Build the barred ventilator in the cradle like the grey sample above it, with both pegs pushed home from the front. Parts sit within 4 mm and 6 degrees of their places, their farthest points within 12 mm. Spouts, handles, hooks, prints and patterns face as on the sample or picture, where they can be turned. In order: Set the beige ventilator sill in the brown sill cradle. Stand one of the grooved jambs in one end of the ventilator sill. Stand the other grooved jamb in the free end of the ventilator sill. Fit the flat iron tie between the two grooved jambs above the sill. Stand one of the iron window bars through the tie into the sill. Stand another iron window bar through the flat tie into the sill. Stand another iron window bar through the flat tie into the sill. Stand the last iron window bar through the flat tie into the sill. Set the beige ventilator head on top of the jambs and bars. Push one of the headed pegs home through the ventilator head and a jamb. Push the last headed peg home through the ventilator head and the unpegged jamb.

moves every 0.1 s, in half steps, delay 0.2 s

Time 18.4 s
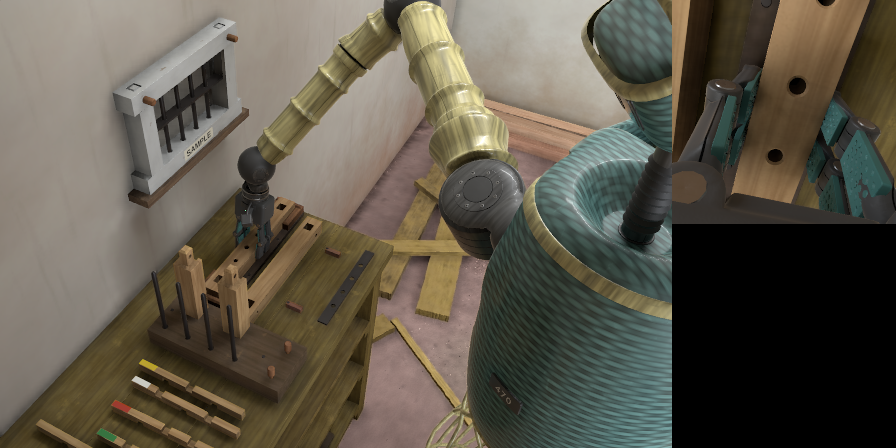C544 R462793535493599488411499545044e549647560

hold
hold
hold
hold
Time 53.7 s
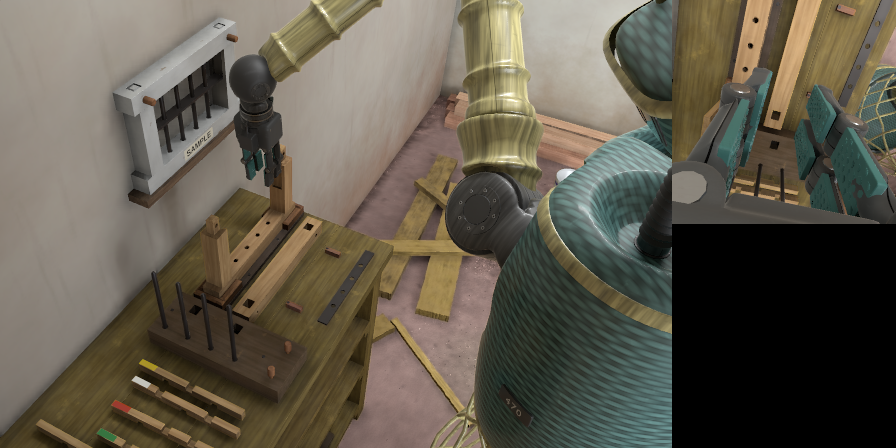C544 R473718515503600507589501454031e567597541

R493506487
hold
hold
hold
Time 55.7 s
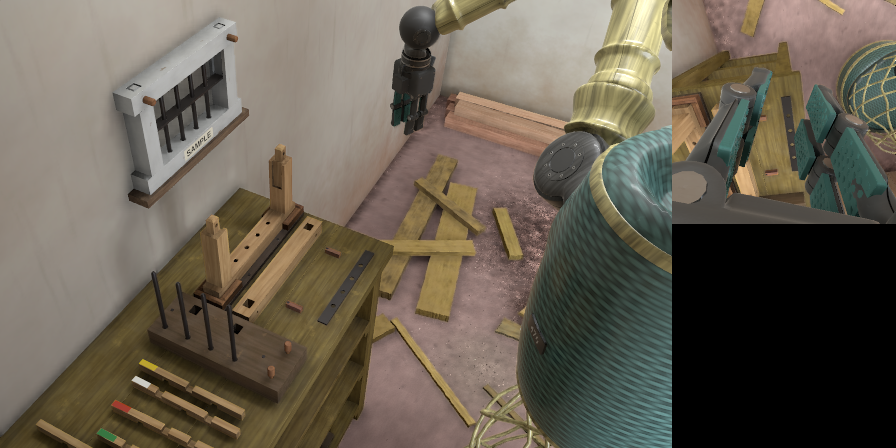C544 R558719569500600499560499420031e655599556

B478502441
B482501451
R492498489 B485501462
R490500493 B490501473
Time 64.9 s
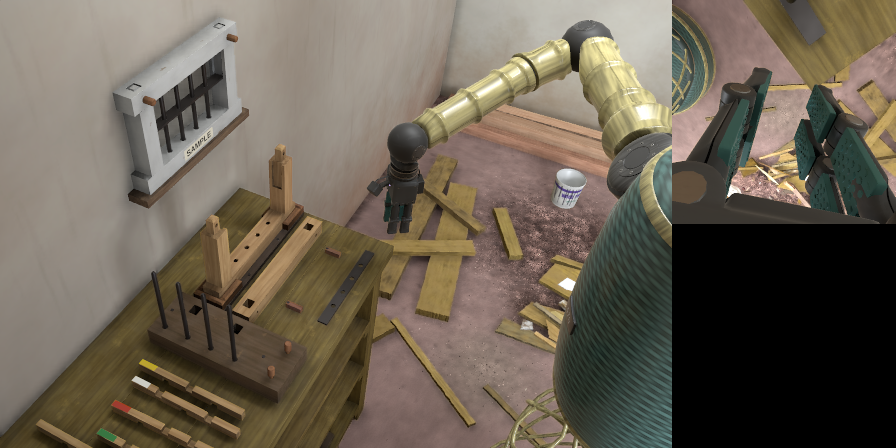C544 R548770535500600500481500598031e651680591

R473522479500462500500e469544495
R473522479502462501500e470546493
R470520479502460501500e467538494
R471522478500460500500e467536494
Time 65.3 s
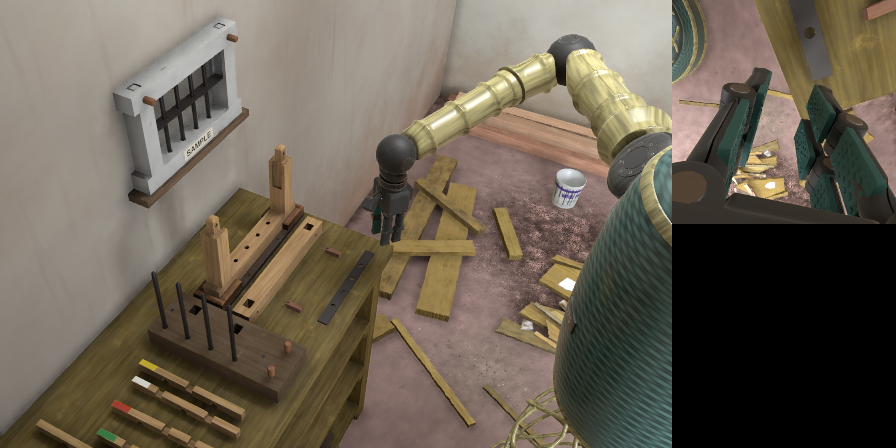C544 R542775531500600499454501589031e644689590

R470520479500462500500e468536492
R472522480500462500500
R473522479500462500500
R471522478500464500500
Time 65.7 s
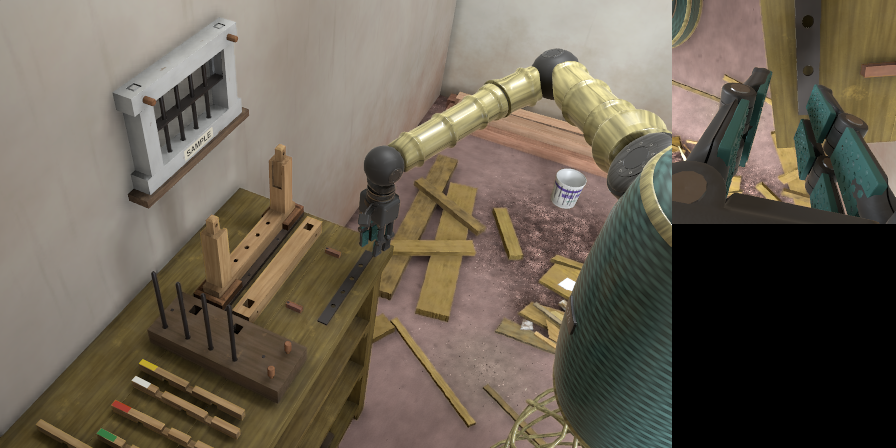C544 R536779527500600500430500571031e637697588

R467524478502466501500
R466524475501474503500
R469522477499484502500e471536487
R479514484500492500500
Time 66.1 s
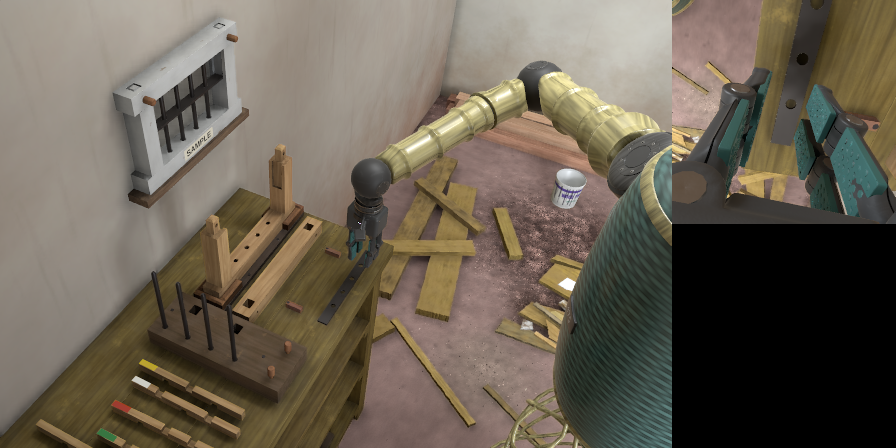C544 R529785522500600500414500550031e629704586

hold
R498500499
hold
R501500498
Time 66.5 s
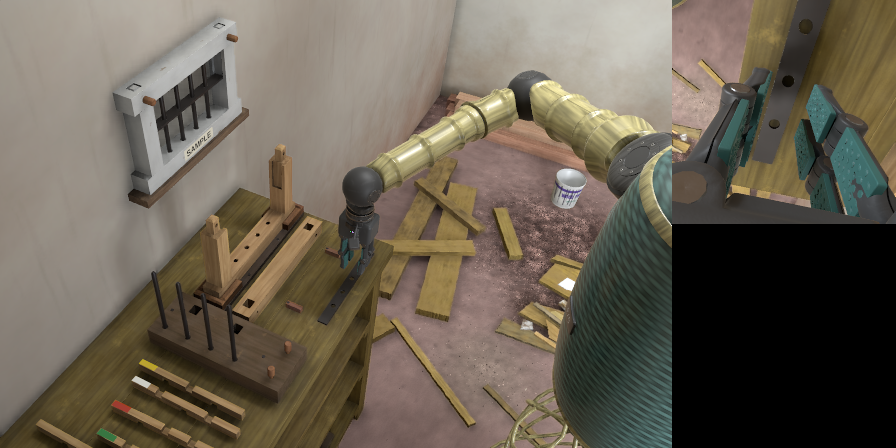C544 R525787520500600500411500545031e625710584

hold
hold
R502498496
hold
hold
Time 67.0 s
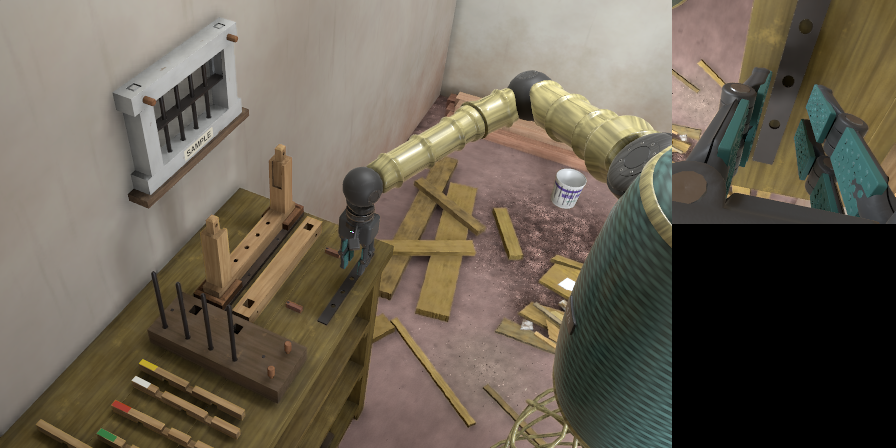C544 R525787520500600500411500546031e625710584

R498500499
R496512498
R495526497
R496538498
R499540497
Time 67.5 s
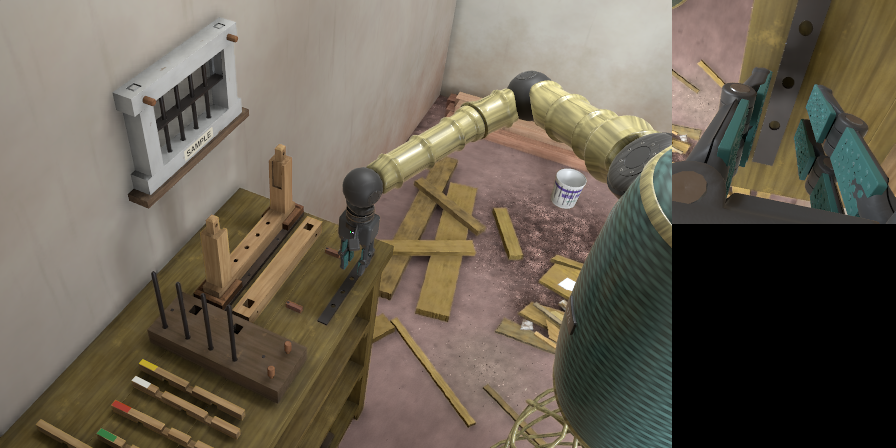C544 R525788519500600500411500546031e624710584

R501536498
R498528499e501516494
R498516499
R501506498
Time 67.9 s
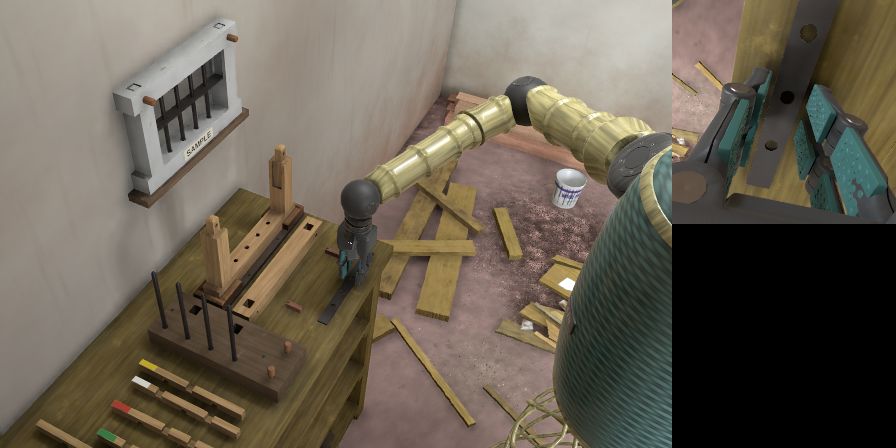C544 R525797519500600500411500546031e623713583

R501502498500500500490
R501502498500500500479
hold
hold
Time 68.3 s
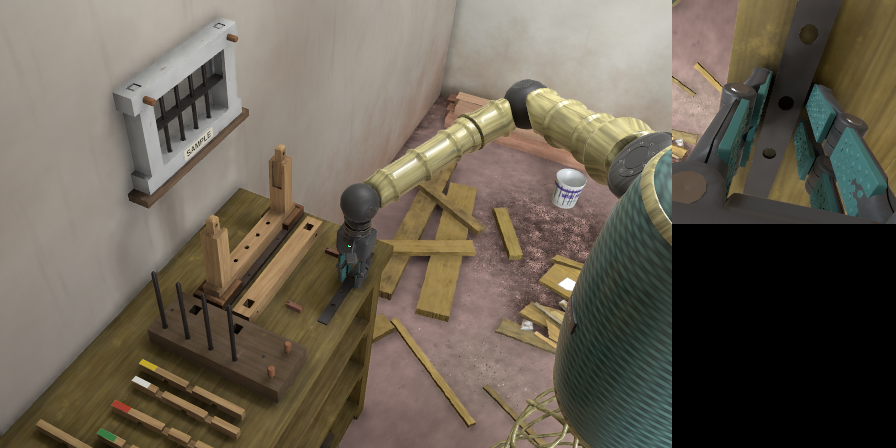C544 R525799519500600500411500546031e623715582

hold
hold
R501482498
R500460500
R493434501501500503500
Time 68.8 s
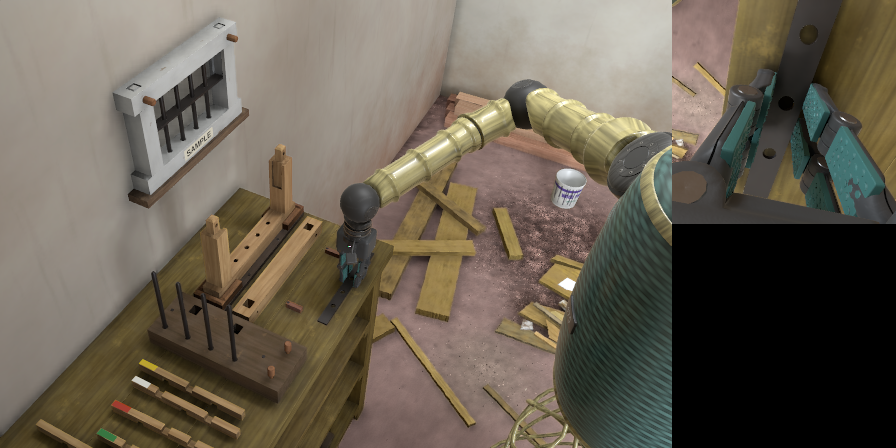C544 R525799519500600500411500546024e623715582

R486418504502500505500e504474509
R470410509503500511500e501478507
R454412514505500516500
R442414519507500517500
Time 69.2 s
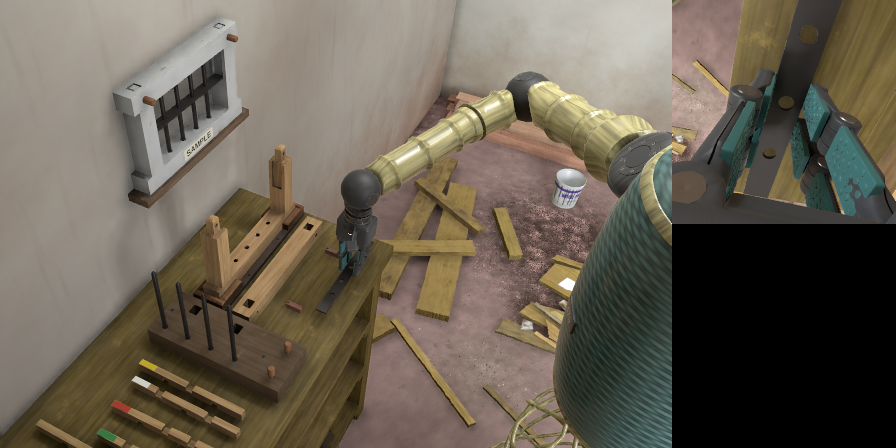C544 R523786520498600501411498546024e624710584

R437418521507500517500
R434422521507500517500e480492499
R431424522506498519500e479494498
R429424523506498519500e475496496
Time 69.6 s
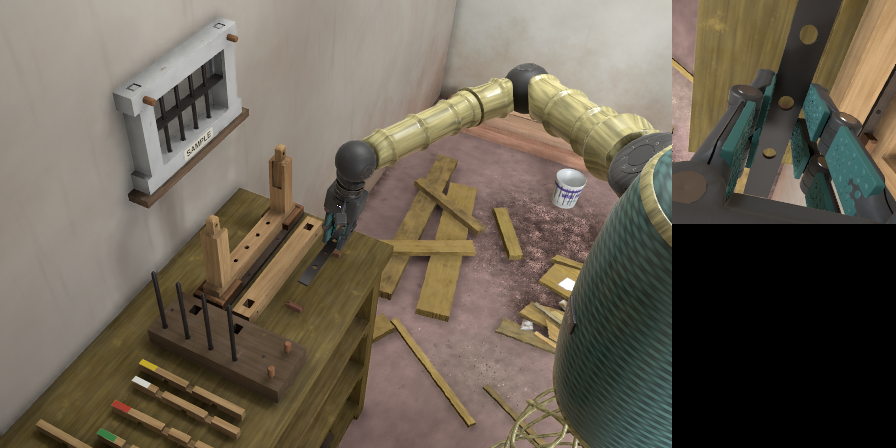C544 R512768524486599505412485545024e621705585

R428426525508500518500
R427430527508502518500
R427434527506500519500
R424436527506500519500e468500492
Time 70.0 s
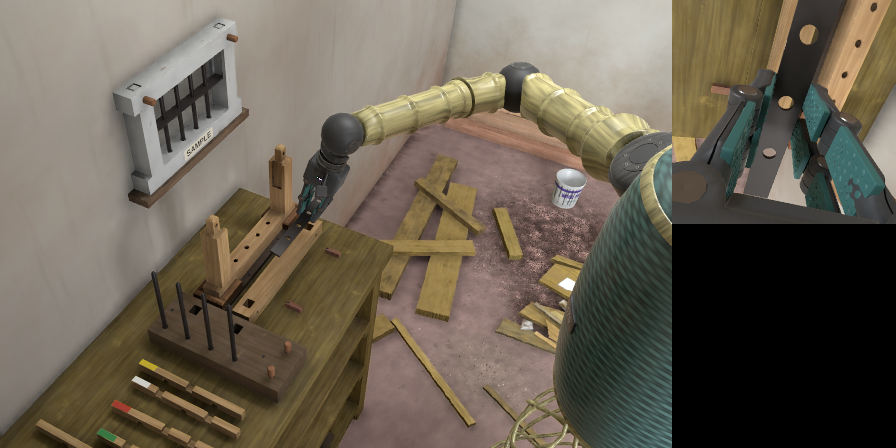C544 R496752529473596509414472544024e615704584

R422440531507500520500e465492493
R422454531507500517500e464480495
R429466530504500514500
R447480524502500508500
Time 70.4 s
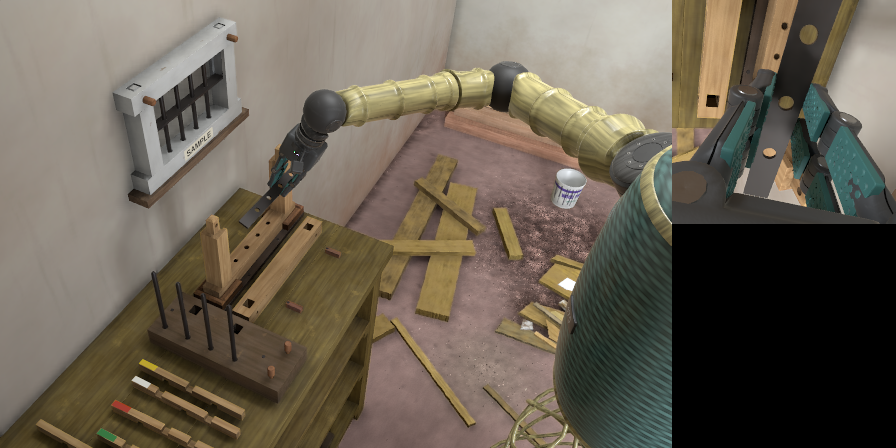C544 R480739535461591514419459542024e608703582

R465492515
R481496506
hold
hold
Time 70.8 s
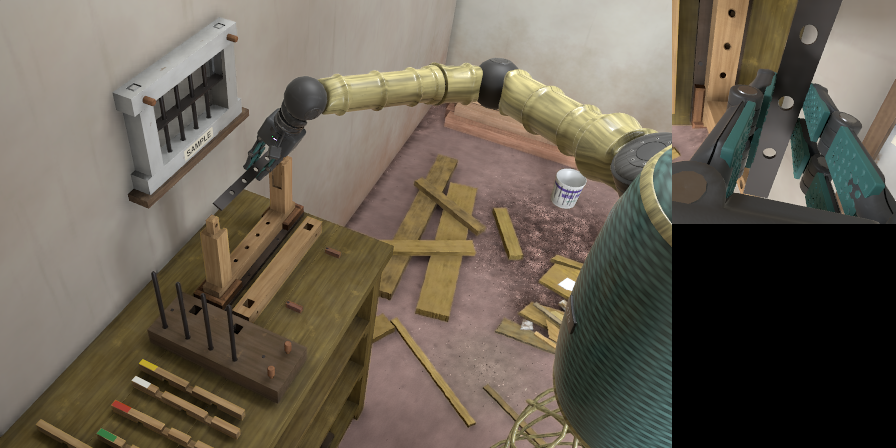C544 R468734541456588516422453541024e601701581

hold
R504514497
R504532497
R503540499
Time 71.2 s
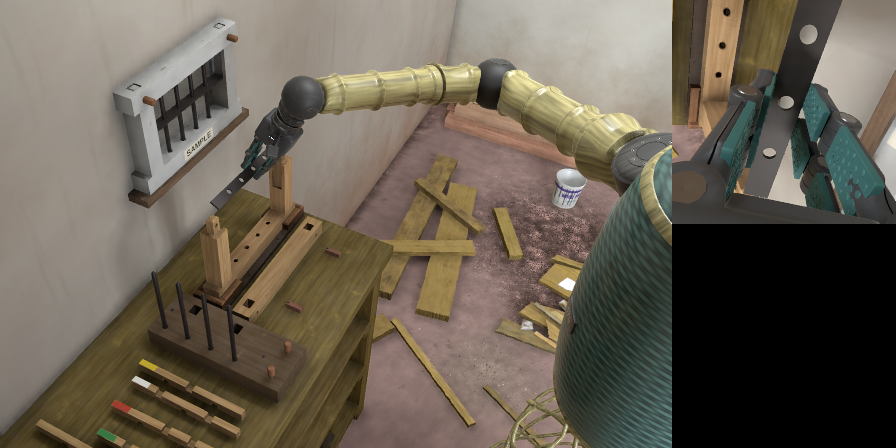C544 R467734541455588516422453541024e601701580

R501536498
R501530498e502516496
R501522498
R503518499
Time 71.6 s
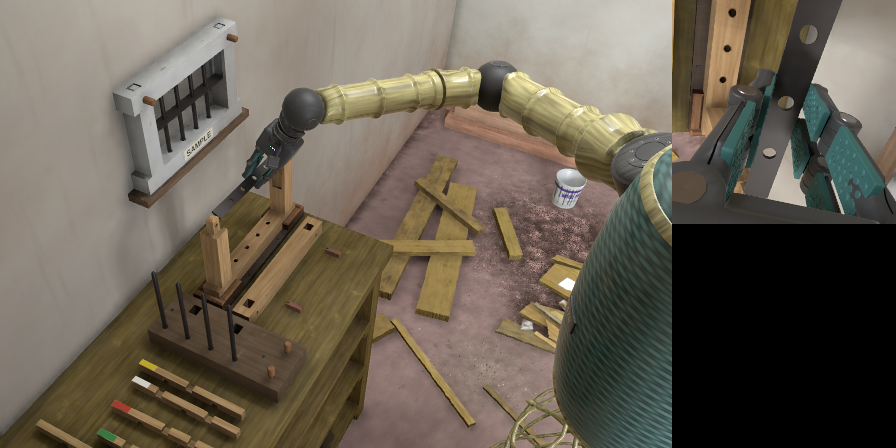C544 R467742541456588516422453541024e602702580

R504514502
R504518502
R502522501
R500524500497500496500
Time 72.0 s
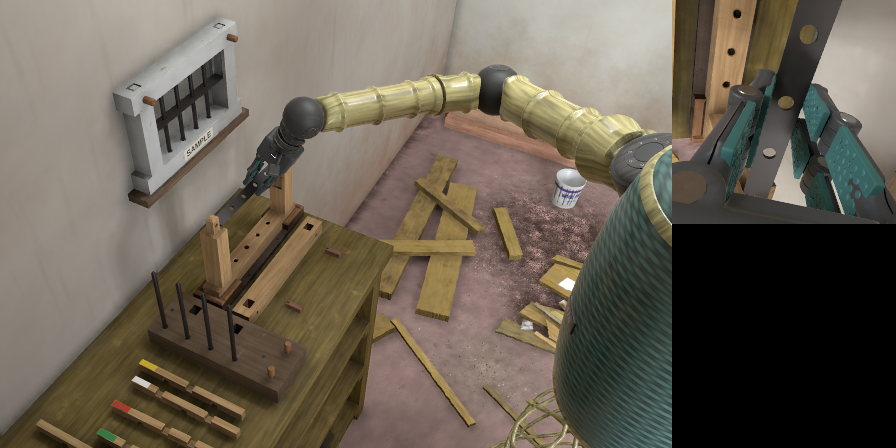C544 R467747541456588516422453541024e603704580

R498524499496500491500
R498522499493500483500
R496524498491500475500e462512482
R494526499489500469500e451514476
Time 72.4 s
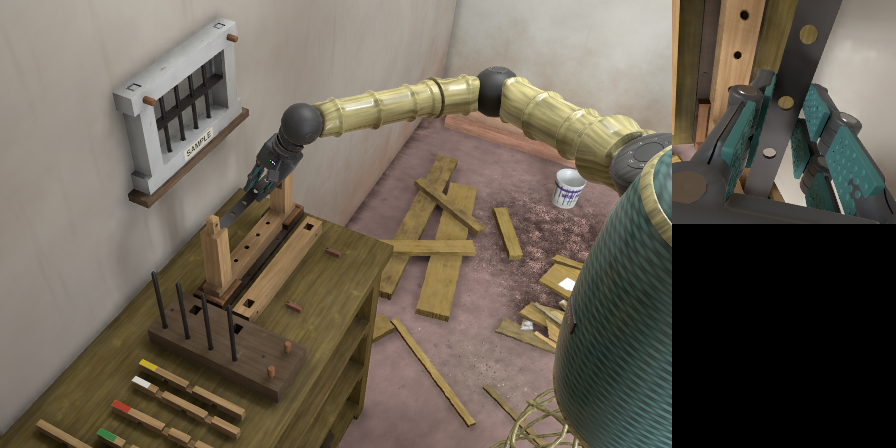C544 R467752542458590515420456542024e602705579

R494526499488500467500e448512474
R496526500487500468500
R496526498489498469500
R496520498491498475500
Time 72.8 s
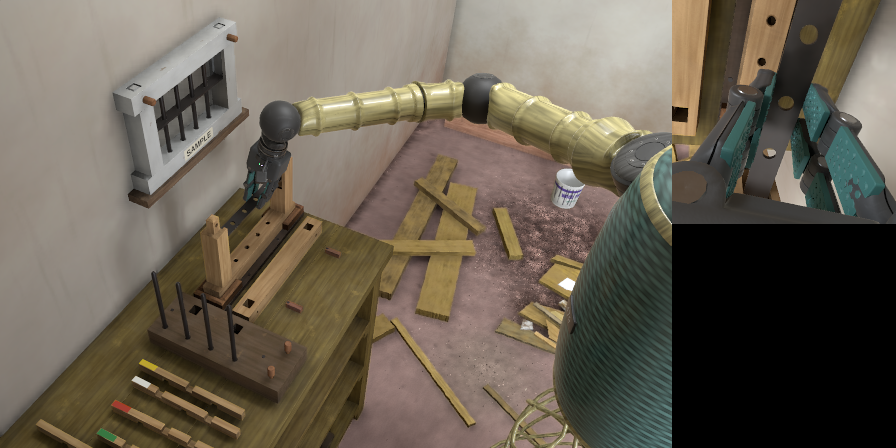C544 R466758542479597507413478544024e592708575

R496516498494500481500
R499518497497500489500
R501516498
R501510498
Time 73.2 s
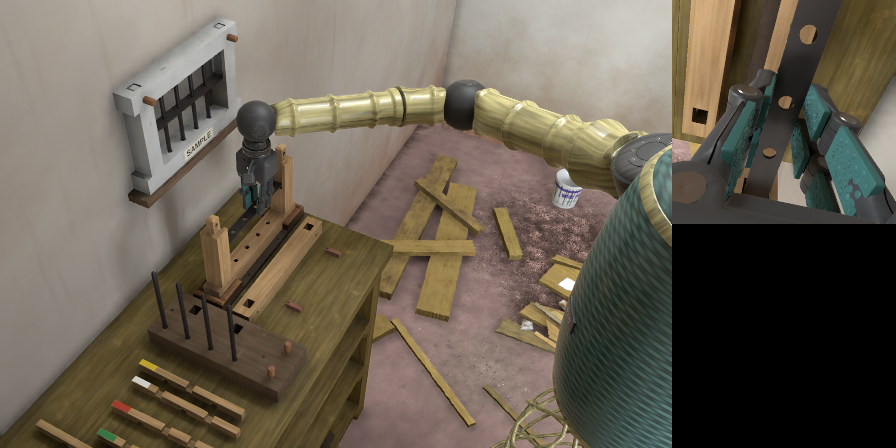C544 R465764542498600500410498544024e583709570

hold
hold
R501502498500500500510
R501502498500500500509
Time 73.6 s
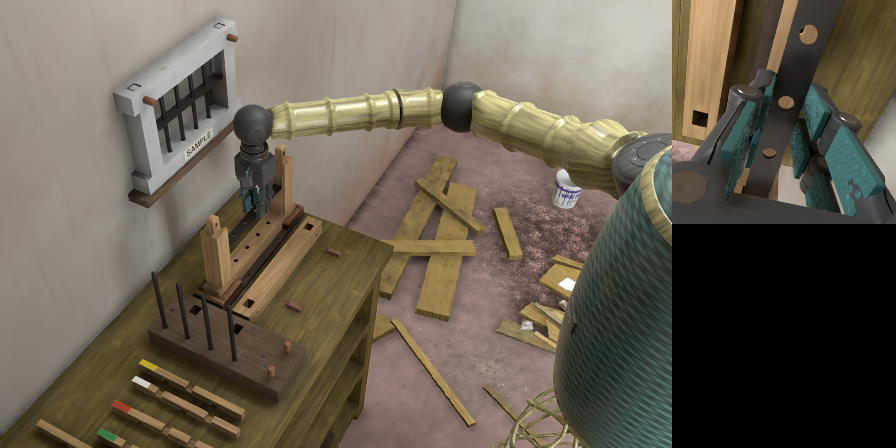C544 R465766542500600500410500544024e582710569

hold
hold
hold
hold
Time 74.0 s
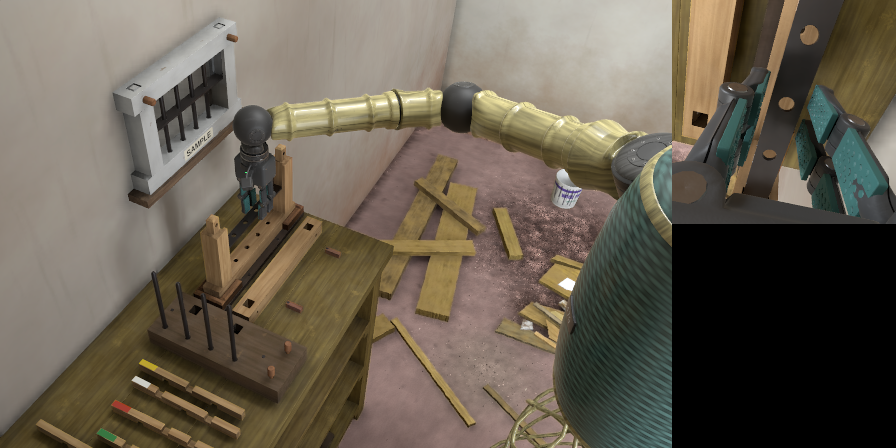C544 R465766542500600500410500544034e582710569

R500476500
R499454497500502500500e496488503
R499432488496506503500e500486504
R504424475494510503496e502474510
R505422462490520506500e507470513
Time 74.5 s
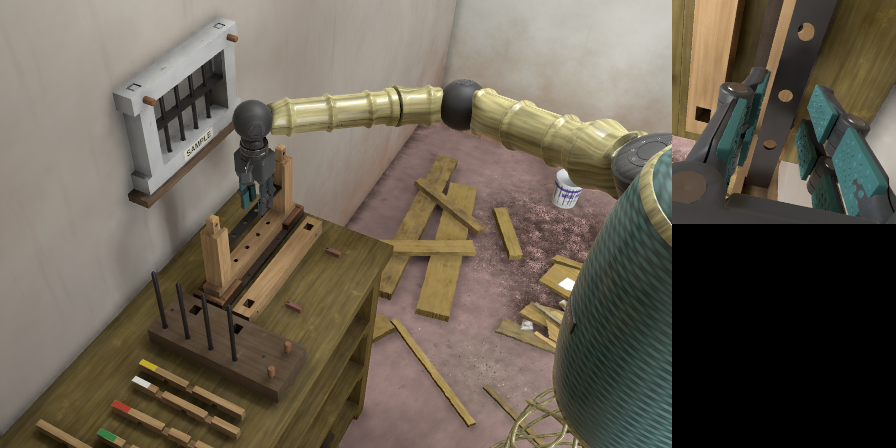C544 R465761542500600499410500545034e582708570

R507432445486528509500e510484510
R508444434483530511500e515492510
R507454427484530512500e513478514
R508460421484532512500
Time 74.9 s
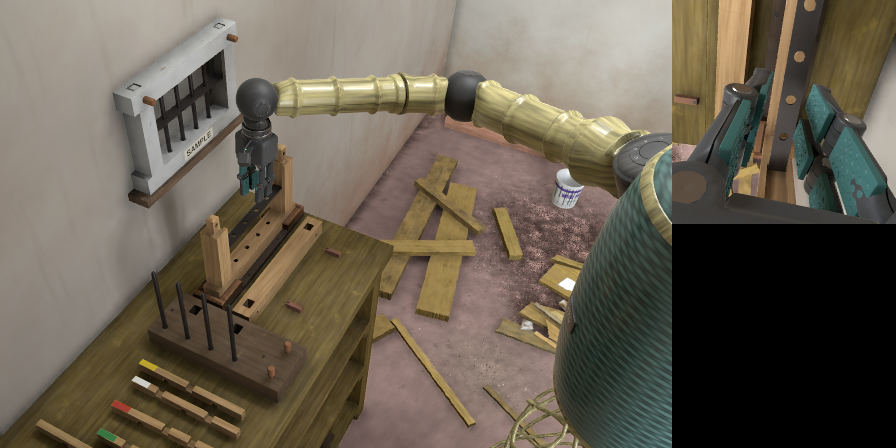C544 R466746534494600493418499557030e584704572

R508466418484532514500
R507476415485532515500
R505482414487532516500
R504486412489530517500e504518497
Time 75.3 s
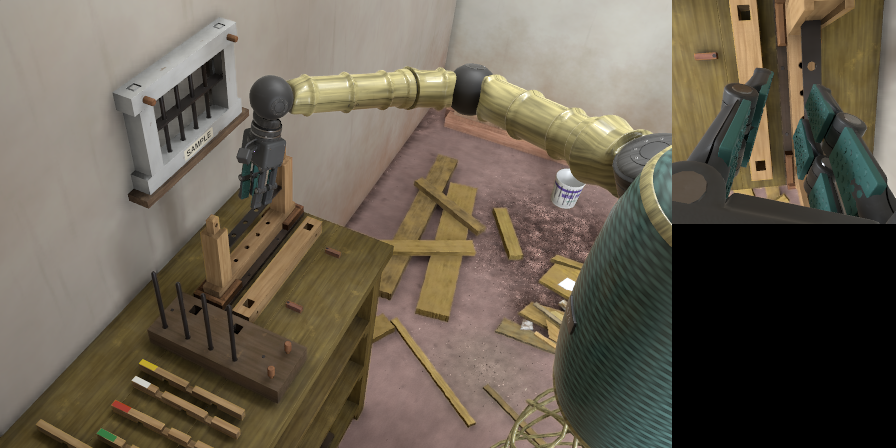C544 R468737518482597484433500574030e587701574

R504490412489530517500e498526492
R505496410489530517500e493530487
R504498412491532518500
R503504411492532519500
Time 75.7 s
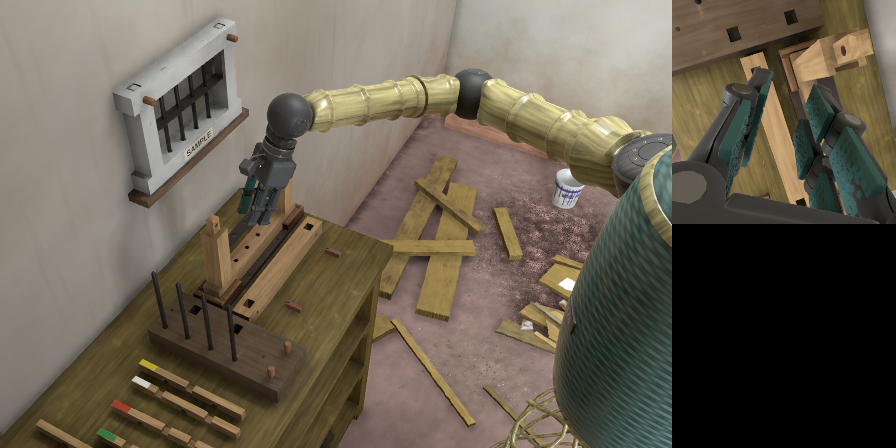C544 R469734499467593482452500588030e587705573

R503508411494532520500e477536476
R502510412496532520500e470544468
R502514412496530520500e464548461
R501516414496530520500e457552450
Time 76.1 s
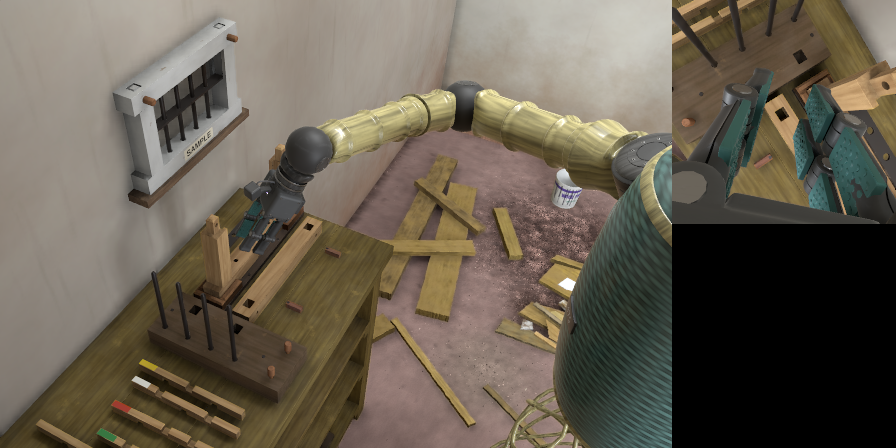C544 R470735480451586487475500597030e582711569

R501520417499532520500e453554443
R500522420499530518500e450552437
R498522427500524516500e454548437
R499522443502516510500e465538447
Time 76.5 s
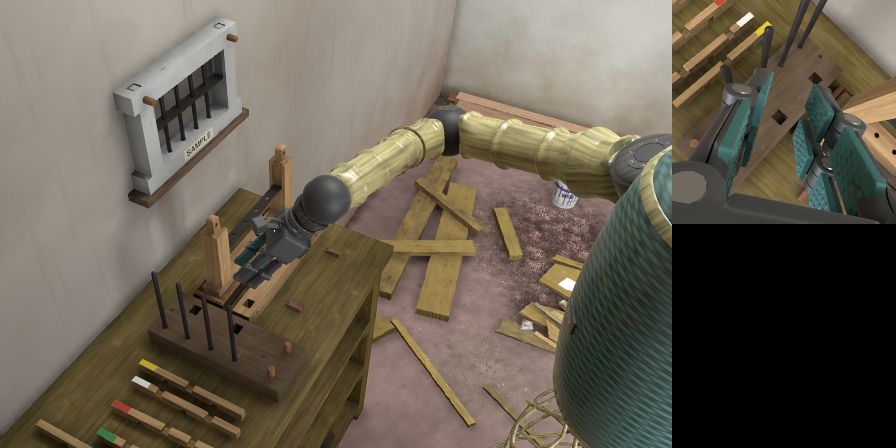C544 R470739462437578498498500600030e573722558

R499518459
R500508479
R499502493500500500500
hold
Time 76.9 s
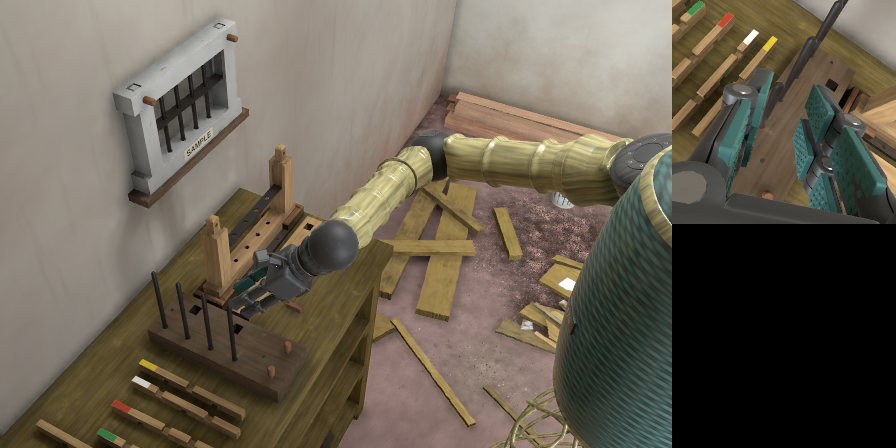C544 R470743450432573507510500599030e566730547

hold
R488514501
R476526503
R469536504
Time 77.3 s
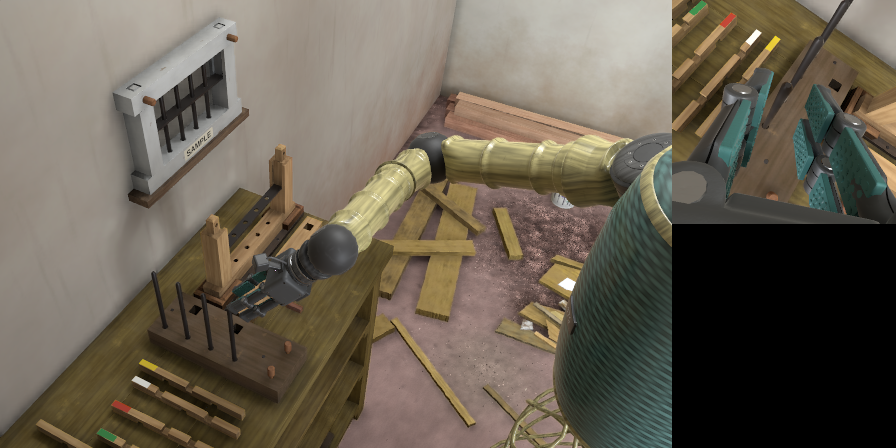C544 R469744449432573507510500599030e565730547

R466536504
R470532502
R477526501
R486516501e501512494
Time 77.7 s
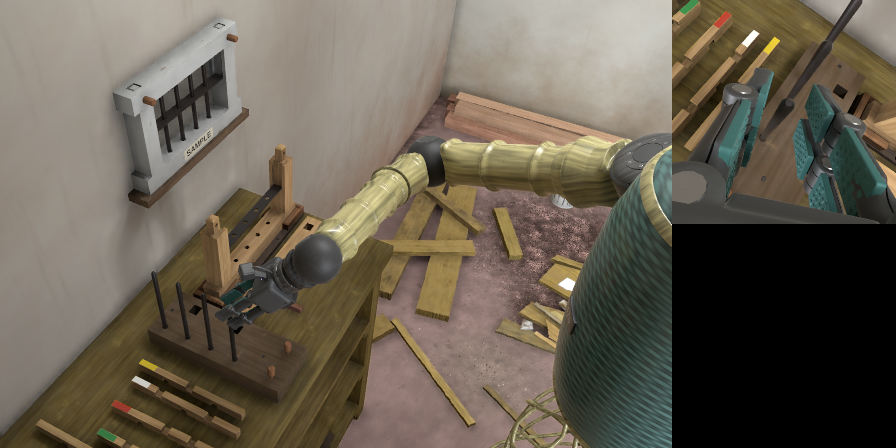C544 R462751450432573507510500599030e565731545

R494506499
hold
hold
R500498500500500500470
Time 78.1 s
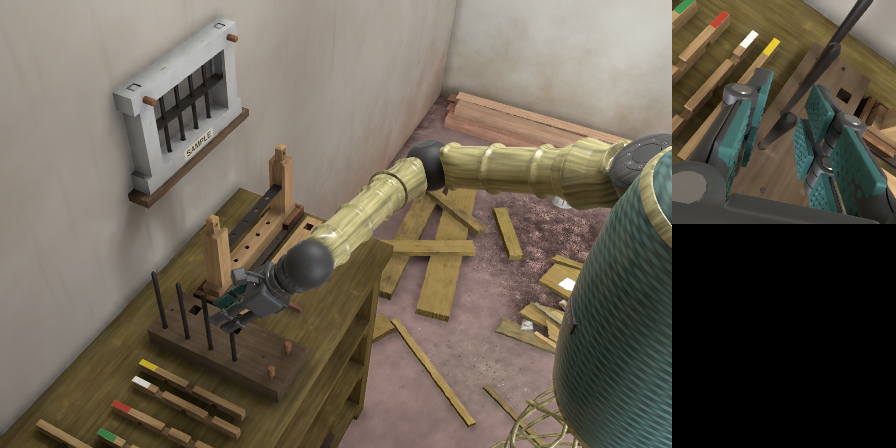C544 R460754450432573507510500599030e564733544

hold
R500500500
hold
hold
hold
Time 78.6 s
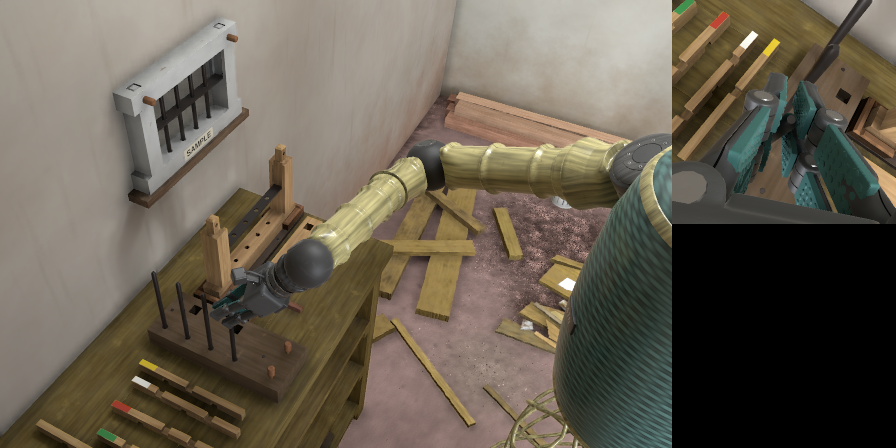C544 R460754450432573507510500599009e564733544

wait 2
R500478500
R500454500
R501434503500502500500
R503428511500504500500e486474504
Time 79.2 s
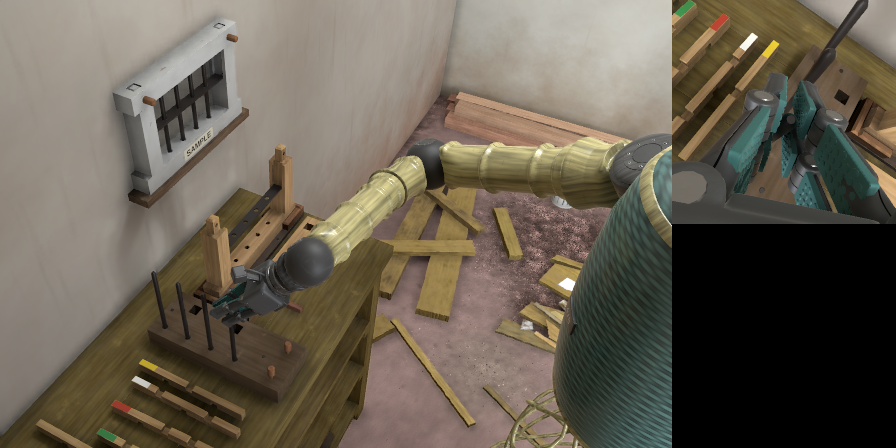C544 R460751450432573507510500599009e564732544

R505426537500512500500
R508428566500522500500
R512438588502528501500
R514448596502532501500e520476531
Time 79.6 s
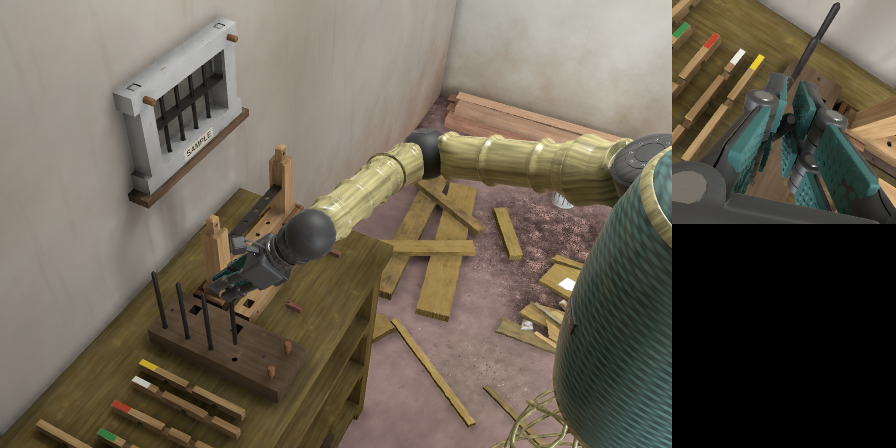C544 R460736455432573511517500599009e562726546

R513458602500534500500e525476534
R512466604500534500500e526452545
R512474609502534501500e530446550
R514478610500532500500e535456546
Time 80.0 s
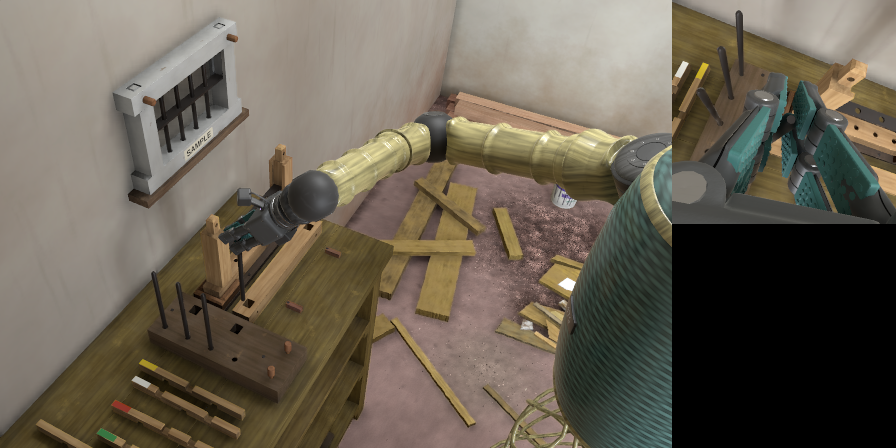C544 R463726476437573526539500592009e566720553

R514482610500530500500e538448548
R511484610500528500500e540450544
R512488609500526500500e544468537
R512492609500526500500e544482533
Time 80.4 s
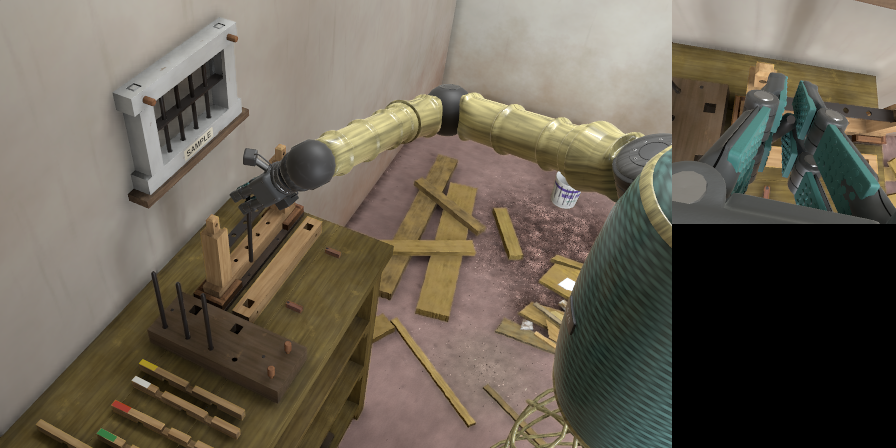C544 R466721500444572541559500581009e573709564

R510496608501524498500e541486529
R510496605501522498500e540486526
R507498597502520501500e538486523
R506500587502518501500e533488520
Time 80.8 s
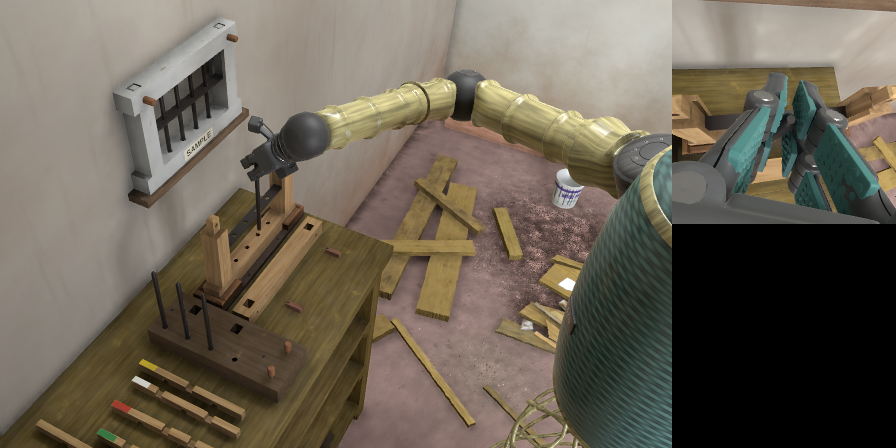C544 R468720524453573550573500568009e583703572

R505500575502516501500e525494513
R505500566500514500500
R505502555500508500500
R501502544500504500500
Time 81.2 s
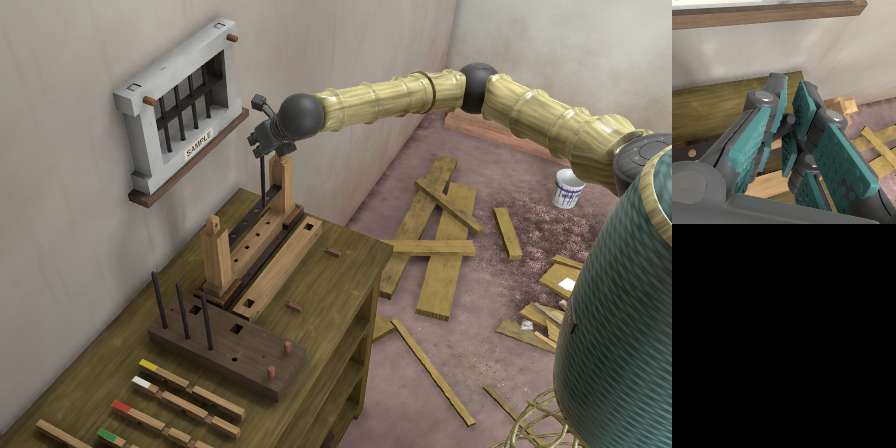C544 R469720543460572556581500558009e590701576

R501500532
R501500523
R501500512
hold
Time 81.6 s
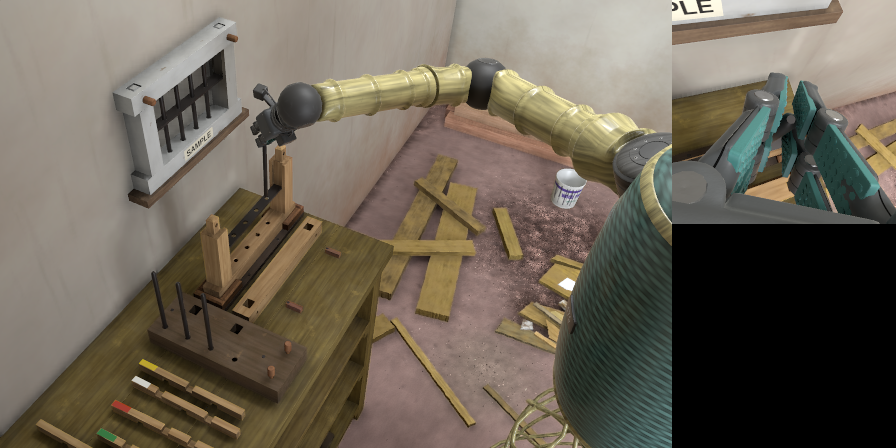C544 R469721552461573557583500556009e594699578

hold
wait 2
R501508498
R503520499
R502524501
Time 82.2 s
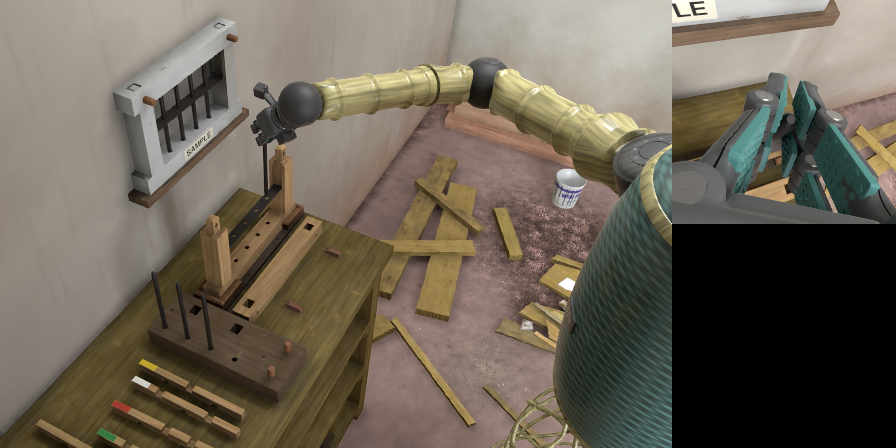C544 R469721553461573557583500556009e595699578

R500524500
R499532497e504518497
R500546496
R501558498
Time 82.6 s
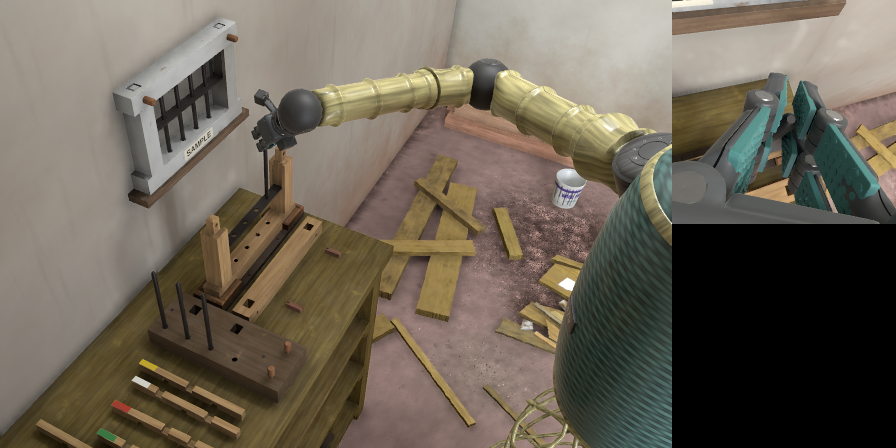C544 R469726554461573557583500556009e596700578

R500560500
R501552498
R502536496
R502524496
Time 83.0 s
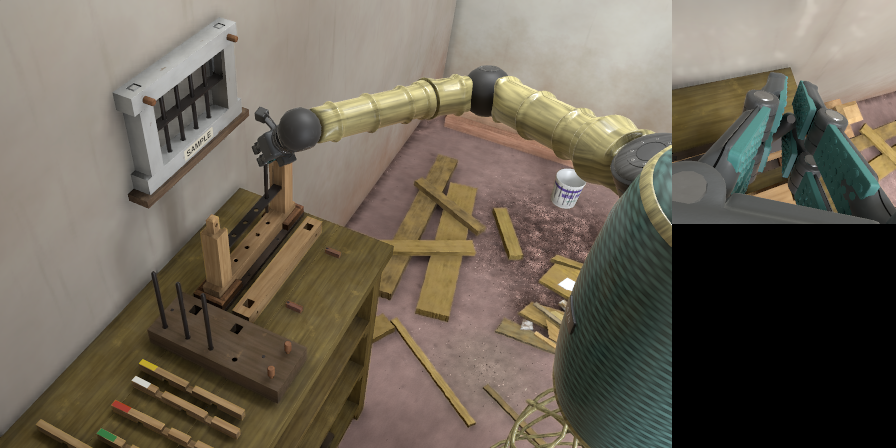C544 R469738554461573557583500556009e597704578

R501524498
R501526498e502514496
R499528497e503520495
R499530497e500514496
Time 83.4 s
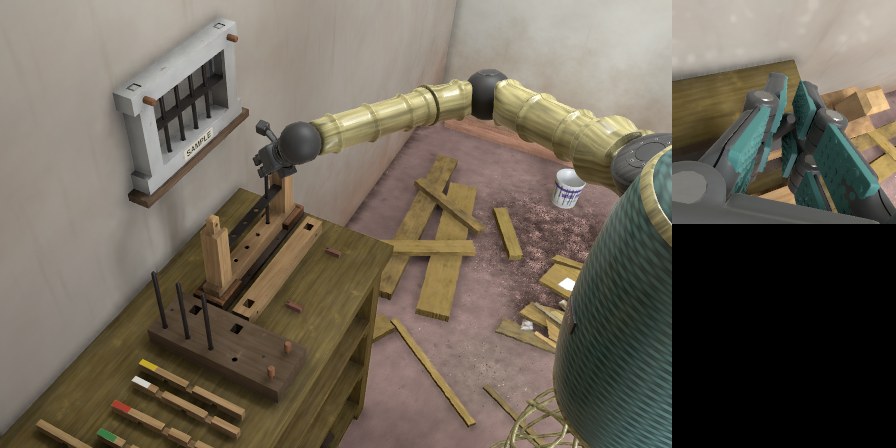C544 R469745554461572557583500556009e597706577

R501526498e501508498
R501514498
hold
R501500498498500499500
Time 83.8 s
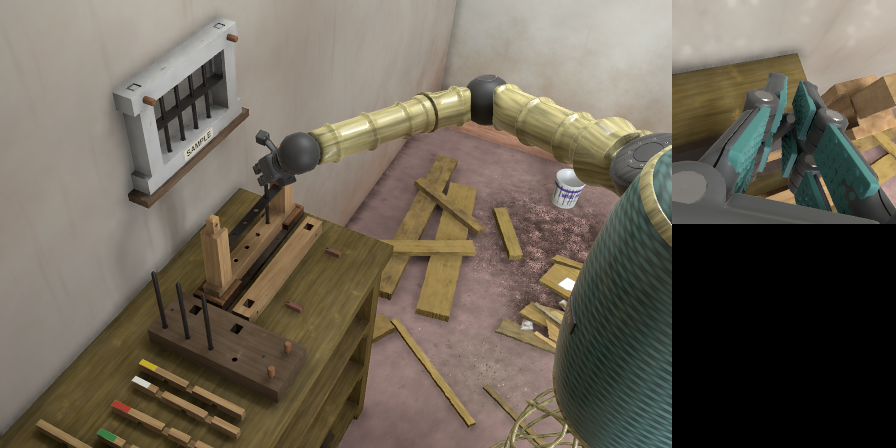C544 R469752554461573557583500556009e597709577

hold
hold
R500502500500500500518
hold
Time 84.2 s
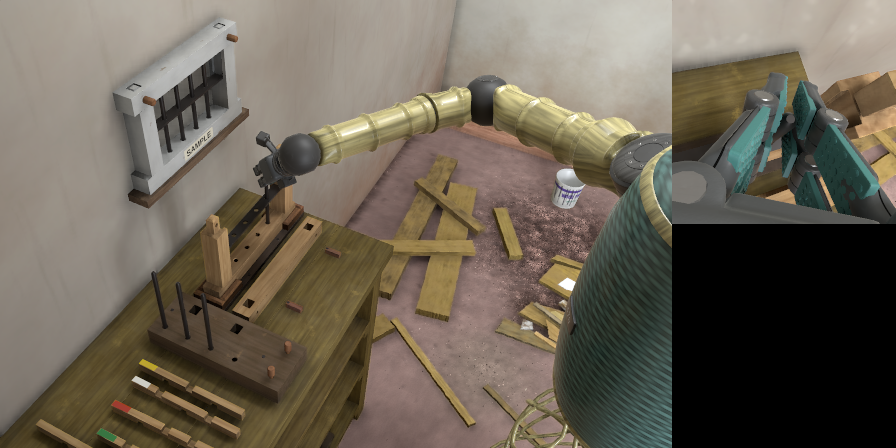C544 R469752554461573557583501556009e598710577

hold
hold
hold
hold
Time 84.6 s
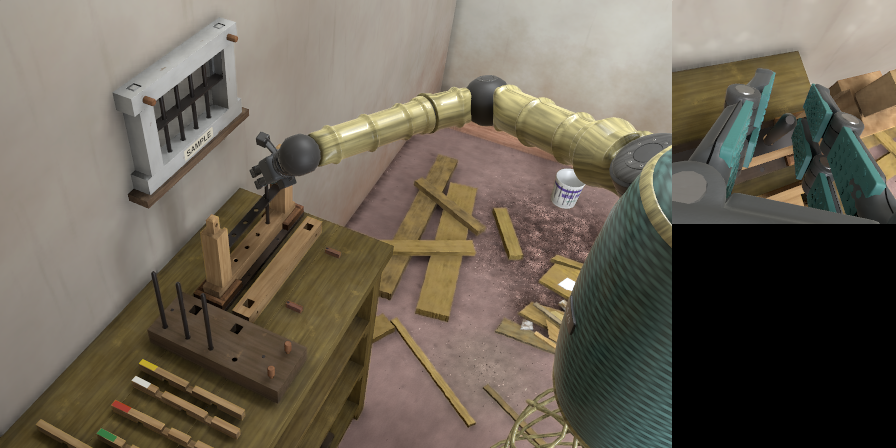C544 R469753554461573557583501556027e598710577

hold
R508482486
R517466473
R524454463
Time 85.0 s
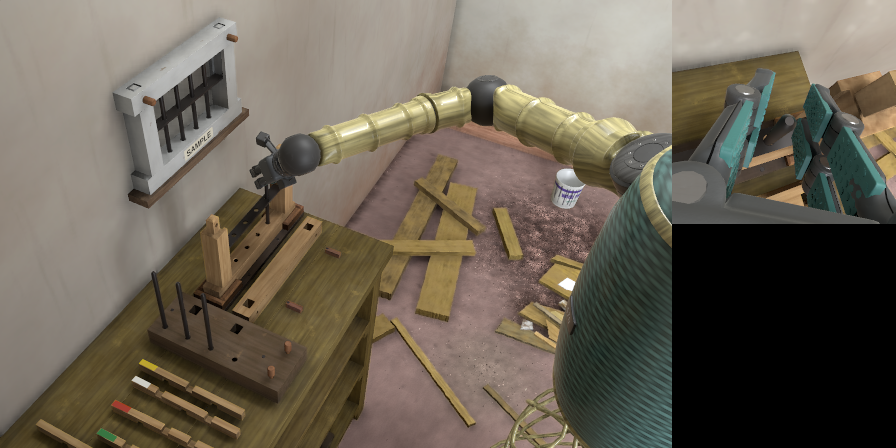C544 R469753554461573557583501556027e598710577

R525450457
R520452438500492500500
R512458418500484500503e485498494
R503470402501476498500e475508487
